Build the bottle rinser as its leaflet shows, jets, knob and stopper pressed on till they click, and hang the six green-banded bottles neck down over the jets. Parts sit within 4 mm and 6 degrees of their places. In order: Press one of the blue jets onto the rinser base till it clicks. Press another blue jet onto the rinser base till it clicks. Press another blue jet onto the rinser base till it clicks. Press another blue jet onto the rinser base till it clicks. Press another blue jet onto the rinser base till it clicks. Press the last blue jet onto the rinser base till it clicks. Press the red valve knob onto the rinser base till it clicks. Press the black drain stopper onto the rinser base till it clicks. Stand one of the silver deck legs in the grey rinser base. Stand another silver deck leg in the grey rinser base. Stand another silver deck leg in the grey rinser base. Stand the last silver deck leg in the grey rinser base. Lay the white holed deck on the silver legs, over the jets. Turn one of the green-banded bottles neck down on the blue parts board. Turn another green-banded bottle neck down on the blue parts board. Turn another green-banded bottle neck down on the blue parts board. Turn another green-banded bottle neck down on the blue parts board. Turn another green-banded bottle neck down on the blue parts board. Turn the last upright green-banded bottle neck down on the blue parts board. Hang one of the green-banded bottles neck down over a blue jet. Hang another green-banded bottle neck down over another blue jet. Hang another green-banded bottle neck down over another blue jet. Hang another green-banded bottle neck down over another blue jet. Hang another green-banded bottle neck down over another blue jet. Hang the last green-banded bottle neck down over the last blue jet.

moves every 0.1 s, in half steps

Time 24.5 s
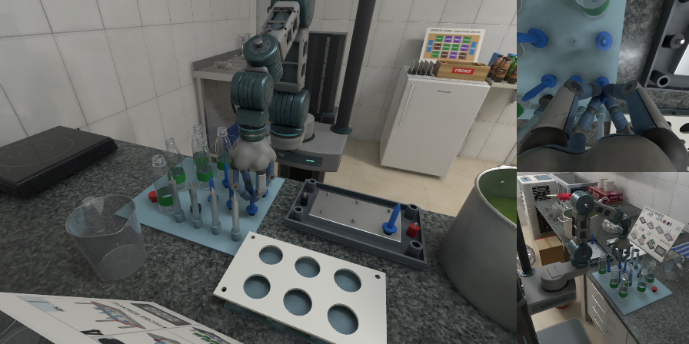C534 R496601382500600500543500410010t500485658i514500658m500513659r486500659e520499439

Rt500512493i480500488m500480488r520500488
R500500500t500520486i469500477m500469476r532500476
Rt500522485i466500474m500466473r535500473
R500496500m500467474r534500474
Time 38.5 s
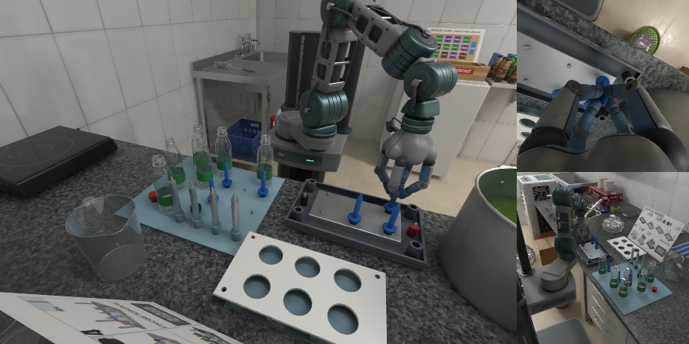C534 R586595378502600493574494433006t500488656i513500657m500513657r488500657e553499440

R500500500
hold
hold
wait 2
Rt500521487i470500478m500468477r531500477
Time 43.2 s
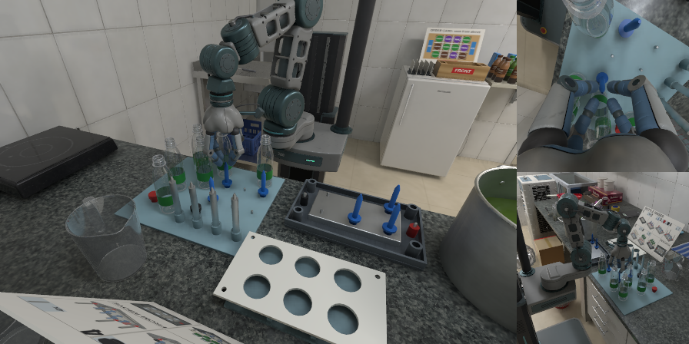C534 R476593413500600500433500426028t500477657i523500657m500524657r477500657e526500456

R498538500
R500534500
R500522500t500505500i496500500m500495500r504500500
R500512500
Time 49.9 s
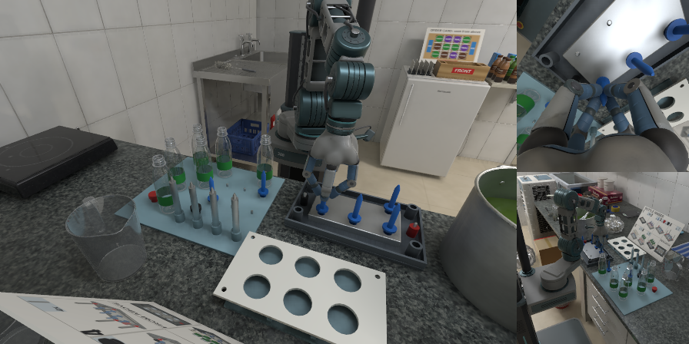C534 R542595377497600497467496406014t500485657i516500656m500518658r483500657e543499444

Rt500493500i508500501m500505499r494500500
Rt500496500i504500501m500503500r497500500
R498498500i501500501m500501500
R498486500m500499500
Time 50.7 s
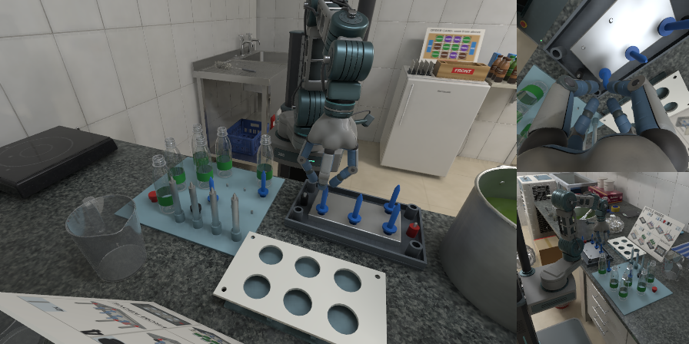C534 R538585378497600496467495406028t500477657i523500657m500523657r477500657e542499449

R398478521503512496500i501500500
R372494526505516495500
R366500529505518495500
R366500529504522498500
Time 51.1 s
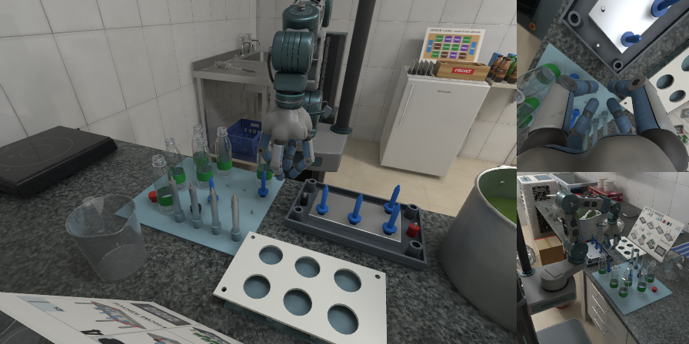C534 R512583383500600499456500410028t500477657i524500657m500523657r476500657e535499450

R366500529502524500500
R366500529500522500500
R368500528500520502500
R376500527500518502500
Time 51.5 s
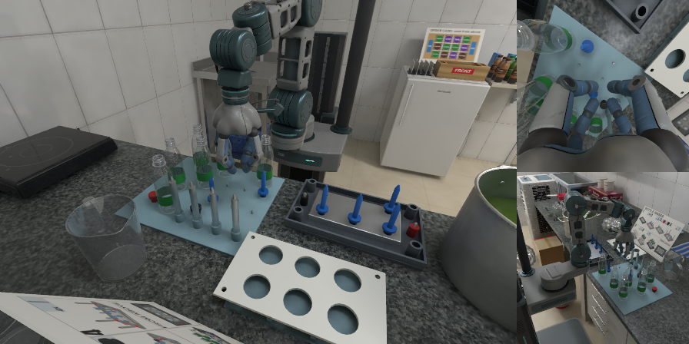C534 R484583389501600500442500418028t500477657i524500657m500523657r476500657e525499447

R390502524500514502500
R418516518500508502500
R445532513500504502500
R472536505
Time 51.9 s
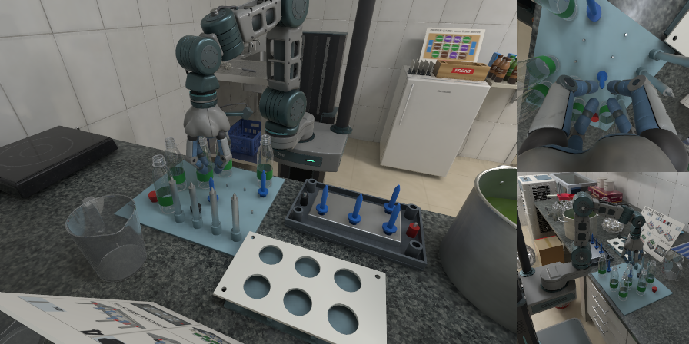C534 R468587393500600500438500422028t500477657i524500657m500523657r476500657e515499443

R492530501
R500518500
R502508500500500500500
hold
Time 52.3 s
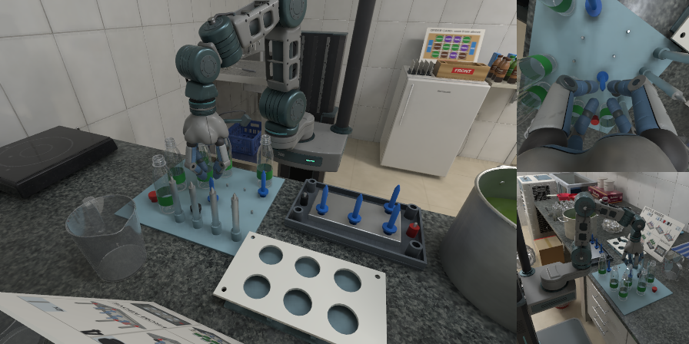C534 R468591393500600500438500422028t500477657i524500657m500523657r476500657e514499442

R500502500
hold
hold
R500510500
R500522500
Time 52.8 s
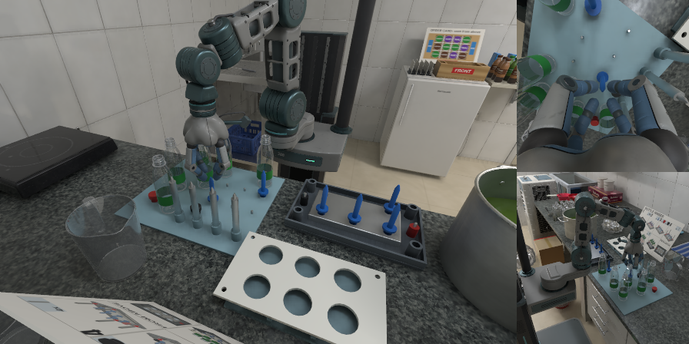C534 R468592393500600500438500422028t500477657i524500657m500523657r476500657e514499442

R500534500
R500540498
R500534498
R500524500t500504500i496500500m500495500r504500500
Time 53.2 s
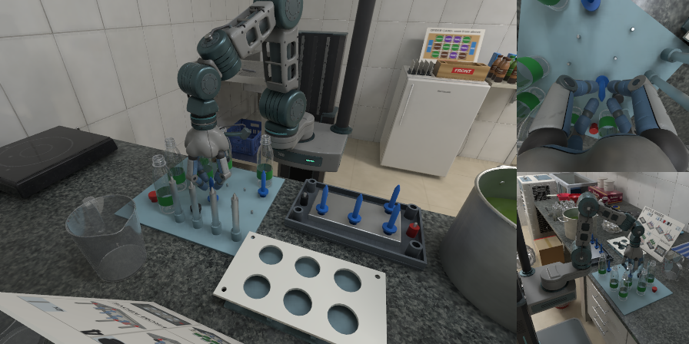C534 R468600393500600500438501422028t500477657i524500657m500523657r476500657e511500439

R500512502
Rt500504500i495500500m500495500
R500500500t500504500i495500500m500495500r504500500
Rt500504500i495500500m500495500r504500500
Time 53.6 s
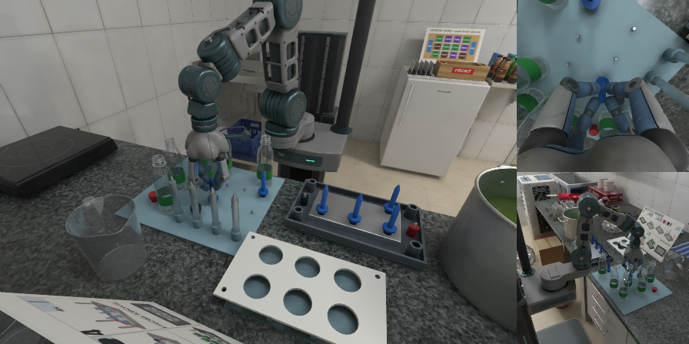C534 R468601393500600500438500422016t500482657i518500657m500517658r481500657e511500439

Rt500504500i495500500m500495500r504500500
Rt500504500i495500500m500495500r504500500
Rt500504500i495500500m500495500r504500500
Rt500499500i495500500m500499500r504500500
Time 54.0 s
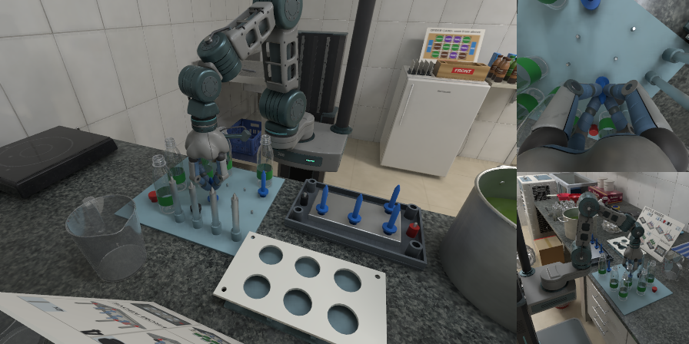C534 R468601393500600500438500422010t500485658i514500658m500514658r485500658e511500439

Rt500504498i493500497m500492496r506500497
Rt500514492i480500487m500479486r519500488
Rt500522486i469500476m500467476r531500478
R500498500t500523485i466500474m500465474r533500476
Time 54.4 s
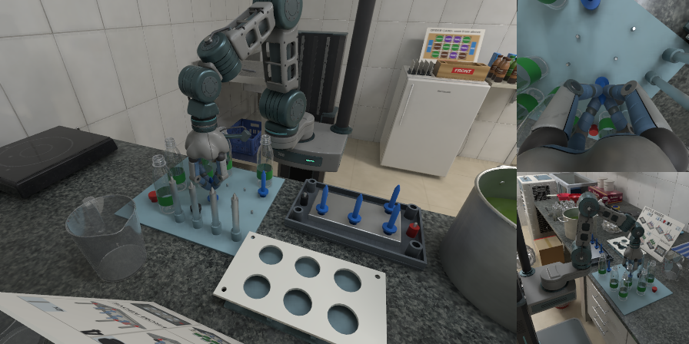C534 R468601393500600500438500422006t500487656i512500657m500512657r487500656e511500439

R500486500i467500475
R502472500
R518458500
R540452497500498500500
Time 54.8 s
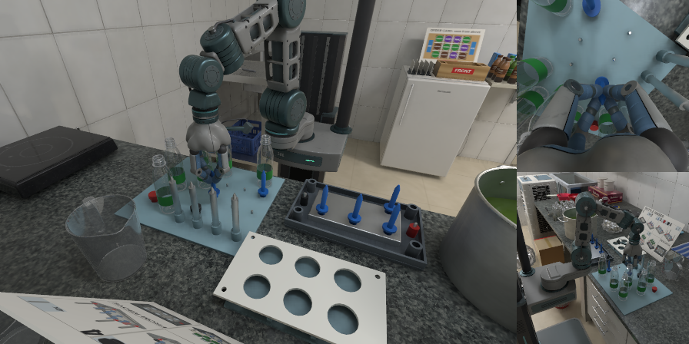C534 R470594393500600500438500422006t500487656i512500657m500512657r487500656e513500441

R574458495500492500500
R602468493500488500500
R620472493500486500500
R626474493502484500500
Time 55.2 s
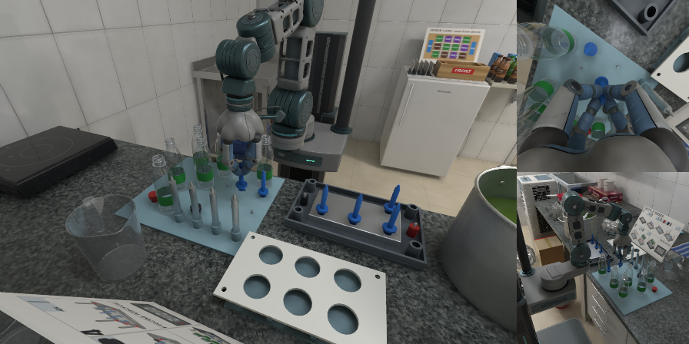C534 R492587391499600499445499416006t500487656i512500657m500512657r487500656e527499449

R630476492502480498500
R630478492502478498500
R632482492500478498500
R632488492500478498500
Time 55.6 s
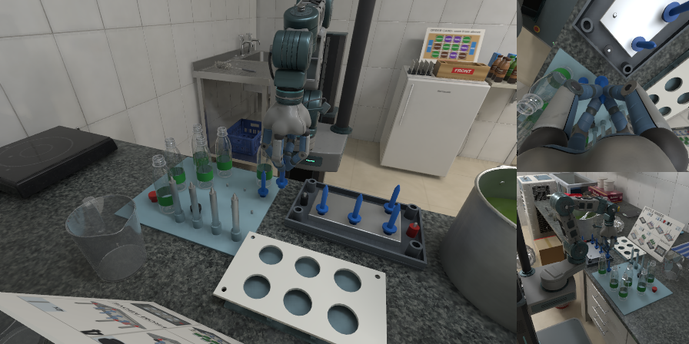C534 R519583390500600499458499409006t500487656i512500657m500512657r487500656e537501457

R632494492502478498500t500521487r532500476
R632498492502478500500
R630502490500480500500
R628504492500482498500
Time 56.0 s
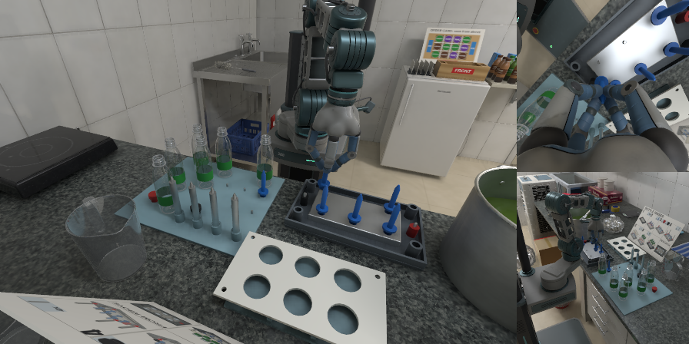C534 R547583388499600500472500404006t500487656i512500657m500512657r487500656e543501458

R616504492500486498500
R600506494500490498500
R576518495500492498500
R550530496
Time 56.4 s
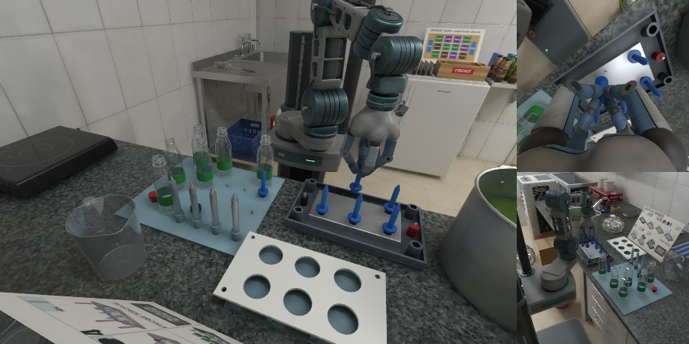C534 R566586387499600500479500402006t500487656i512500657m500512657r487500656e548500454

R524532497
R508526499
R500514500
R498508500
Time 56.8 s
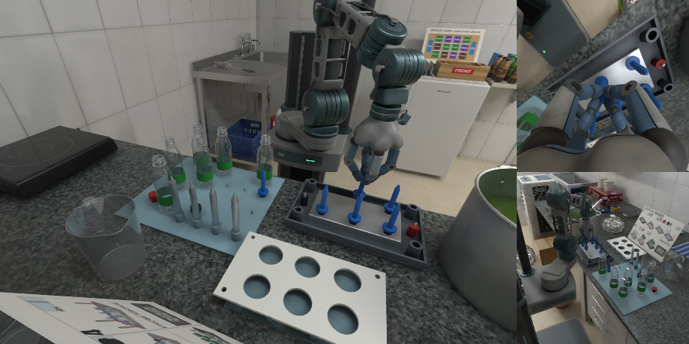C534 R568590386500600500480500402006t500487656i512500657m500512657r487500656e550499451

hold
hold
hold
R498500500498500498500
R498504498494500499500
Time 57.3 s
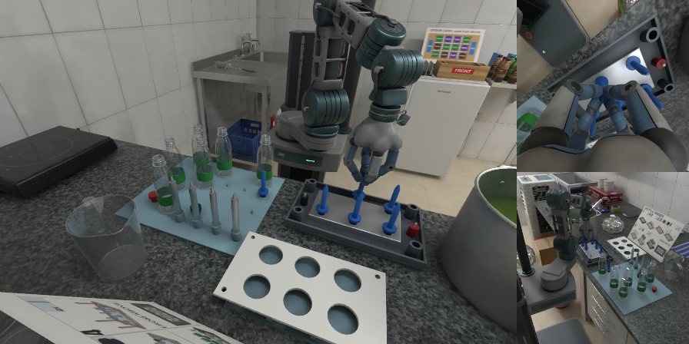C534 R568591386500600500480500402006t500487656i512500657m500512657r487500656e549499451

R498506498492500499500
R500508500
R500510500
R500512500
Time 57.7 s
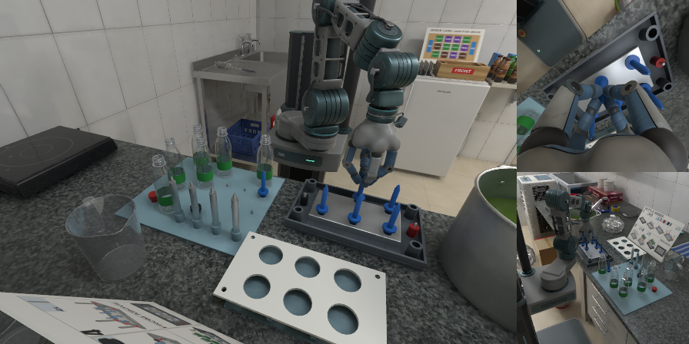C534 R568592386501600496480496402006t500487656i512500657m500512657r487500656e549499452

R500512500
R498512500t500520488i467500475r533500476
R498512500
R498514500
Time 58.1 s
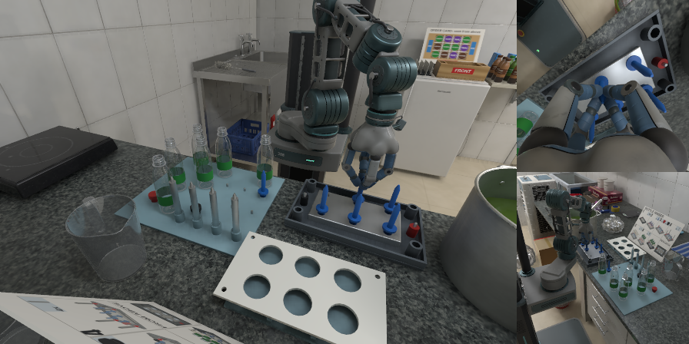C534 R568594386501600496480496402006t500487656i511500657m500512657r487500656e549499452

R500520500
R500522500
R500500498t500521486r532500476
hold
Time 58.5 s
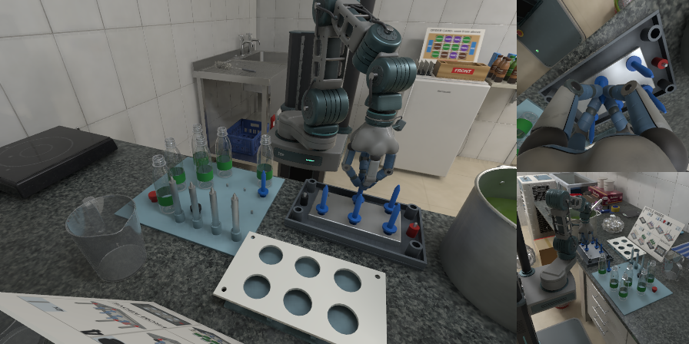C534 R568594386501600496480496402006t500487656i511500657m500512657r487500656e549499452

R498502498
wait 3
R500500500
hold
hold
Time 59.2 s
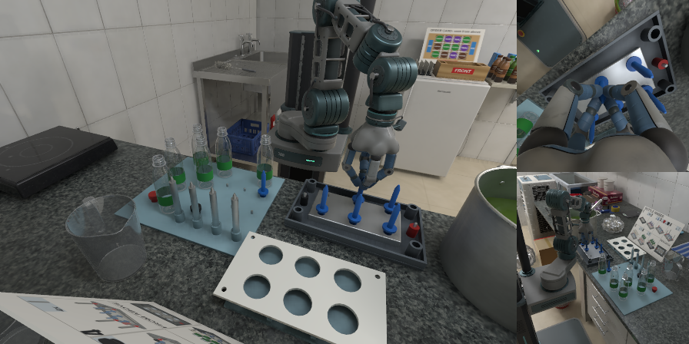C534 R568594386501600496480496402007t500487656i512500657m500512657r486500656e549499452

hold
Rt500516491i474500483m500473482r525500484
Rt500506497i491500495m500490495r509500495
Rt500499500i501500500m500501500r499500500
Rt500497500i503500500m500503500r497500500
Rt500496500i504500500m500504500r496500500
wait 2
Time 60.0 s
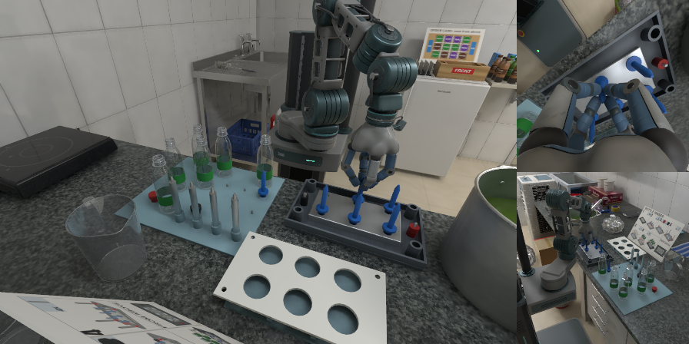C534 R568594386501600496479496402015t500483656i516500657m500516658r482500657e549499452

Ri504500500m500504500
R500498500t500499501r498500500
R498486500t500498501m500503500
R496470499t500495501i505500500m500505500r495500501
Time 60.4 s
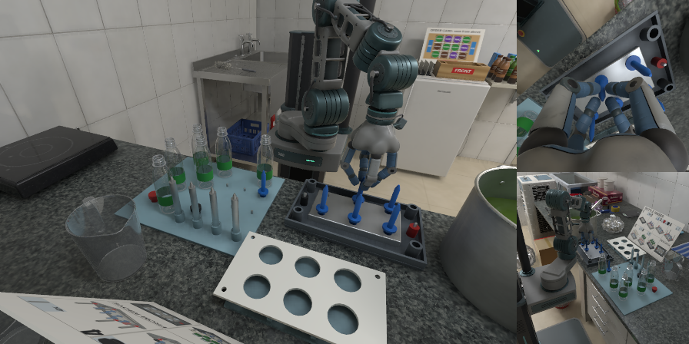C534 R568592386501600496480496402020t500481657i520500657m500520658r480500657e549499452

R490452497500502500500
R475440495502506500500
R438450489504518501500
R403468482504528503500
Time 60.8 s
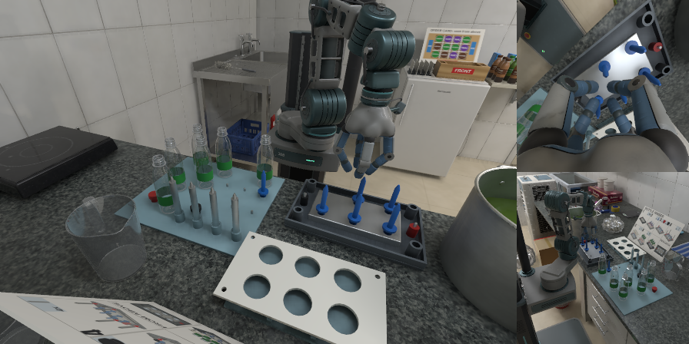C534 R559582384500600497471497404028t500477657i523500657m500523658r477500658e547500455

R379484483504534503500
R372490494504538503500
R371496514502538504500
R375500532500538504500
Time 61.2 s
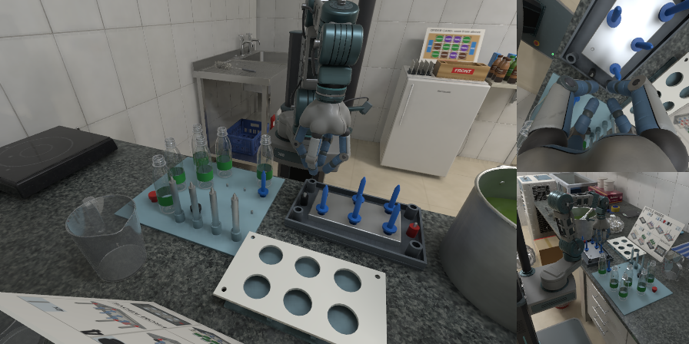C534 R532580385498600500447499415028t500477657i523500657m500524658r477500658e542500455

R383506549500536504500
R390510560503536506500
R403512560510534503500
R418514552518530500500
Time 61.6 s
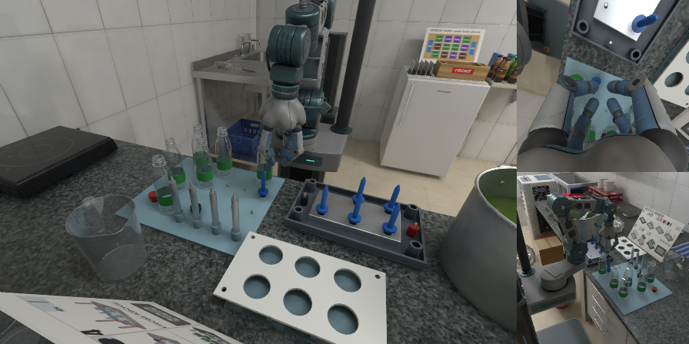C534 R510582397497600505427501431028t500477657i523500657m500524658r477500658e539501459

R440528538516522498500
R464540523508514499500
R485538512
R497528504
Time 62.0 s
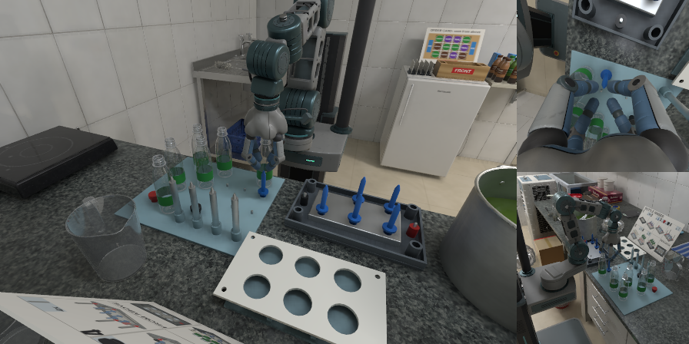C534 R504589401499599511422506438028t500477657i523500657m500524658r477500658e536500455

R500516500
R500508500
hold
hold
hold
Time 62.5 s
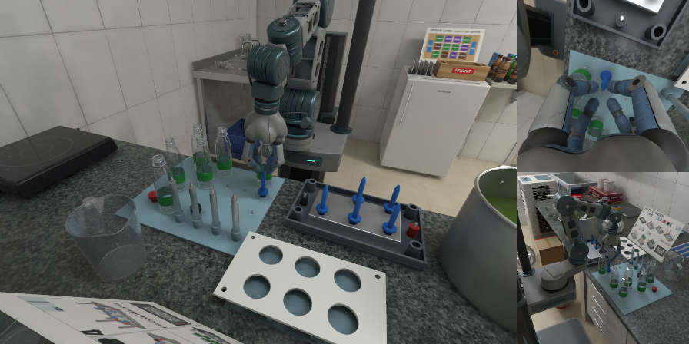C534 R504591401499599510422506438028t500477657i523500657m500524658r477500658e536500454

R502512500
R502524500
R500536500
R500542500
